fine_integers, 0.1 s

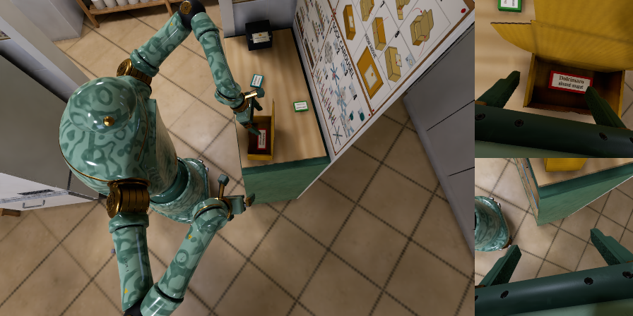R 426 -254 141, 29 35 -89, 96 -12 27, 110. L 552 53 102, 49 -11 -86, -22 -98 0, 102. Base. Camera 469 -402 911, -2 35 -93, 99 -12 -7
42565,-25429,14081,-21894,-20424,-7227,10984,55176,5270,10243,29640,-3299,7990,10196,0,0,0

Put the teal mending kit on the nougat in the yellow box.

42561,-25368,14111,-21907,-20436,-7215,10984,55877,10926,10174,29453,-3929,7943,10045,-3,-3,-2
